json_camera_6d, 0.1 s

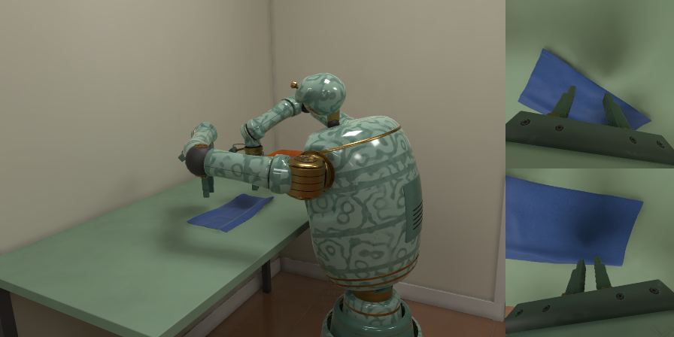R 10 66 1681, 5 97 25, 18 -25 95, 17. L -159 84 1628, 5 97 24, 18 -25 95, 51. Base. Camera 548, -5 -97 -24
{"right": {"position": [0.010, 0.066, 1.681], "rotation": [-0.983, 0.005, 0.186, 0.179, -0.254, 0.951], "gripper": 0.017}, "left": {"position": [-0.159, 0.084, 1.628], "rotation": [-0.982, 0.008, 0.188, 0.181, -0.246, 0.952], "gripper": 0.051}, "base": [0.000, 0.000, 0.000]}

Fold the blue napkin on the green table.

{"right": {"position": [0.008, 0.060, 1.699], "rotation": [-0.998, 0.045, 0.045, 0.033, -0.252, 0.967], "gripper": 0.019}, "left": {"position": [-0.170, 0.087, 1.614], "rotation": [-0.998, 0.047, 0.038, 0.026, -0.242, 0.970], "gripper": 0.048}, "base": [0.000, 0.000, 0.000]}
